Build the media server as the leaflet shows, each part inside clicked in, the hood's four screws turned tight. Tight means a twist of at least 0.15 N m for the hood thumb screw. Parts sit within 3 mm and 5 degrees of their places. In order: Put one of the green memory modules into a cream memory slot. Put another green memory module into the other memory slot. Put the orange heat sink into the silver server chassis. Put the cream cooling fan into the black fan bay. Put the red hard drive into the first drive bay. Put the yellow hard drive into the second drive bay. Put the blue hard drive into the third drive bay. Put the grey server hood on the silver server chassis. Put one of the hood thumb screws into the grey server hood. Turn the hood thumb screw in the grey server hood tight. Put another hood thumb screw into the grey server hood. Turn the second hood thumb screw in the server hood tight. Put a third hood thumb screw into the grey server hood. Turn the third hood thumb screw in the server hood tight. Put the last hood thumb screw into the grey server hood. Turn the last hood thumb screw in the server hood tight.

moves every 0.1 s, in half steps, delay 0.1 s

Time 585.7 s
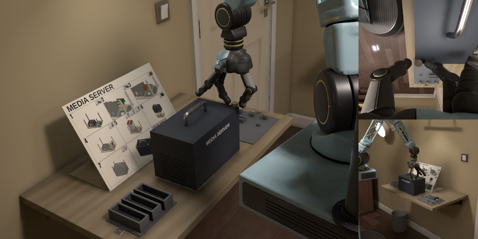C528 R534649562500600500418500557031t500471675i530622660m500526678r470624657e575489503

R500500498500482500500
R498500498500498500500
hold
Rt500501500i500503497m500499500
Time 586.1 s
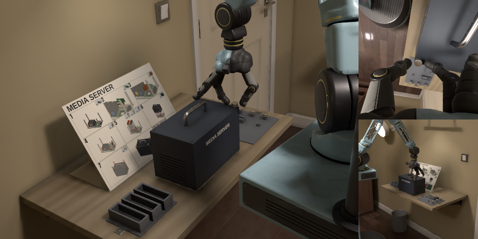C528 R533649562500600500410500543031t500471675i530622660m500526678r470624657e578490504

R500502500500500500500t500504500m500495500
R502504500500498500500
R502504500500500500500t500504500m500495500
Rt500504500m500495500
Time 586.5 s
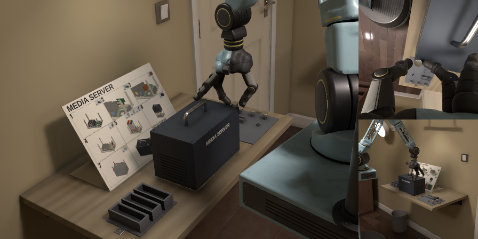C528 R534649562500600500409500542026t500474675i530621660m500523678r470624657e578490505

Rt500504500m500495500
Rt500504500m500499500
R500500500500502500500t500504501m500501500
R500500500500508500500t500501500m500495499
